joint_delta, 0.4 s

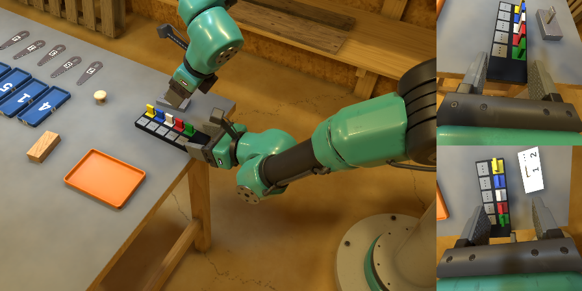R joints -14 59 61 130 -52 66, 803 -51 933, 42 -23 -88, -47 -88 0, 62. L joints 0 59 94 145 37 -2, 760 22 848, 80 -49 -34, -52 -85 0, 60. Camera 711 621 1545, 1 -64 -77, -100 -1 0

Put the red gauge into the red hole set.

R521511431545472424528 L509526361306429686488
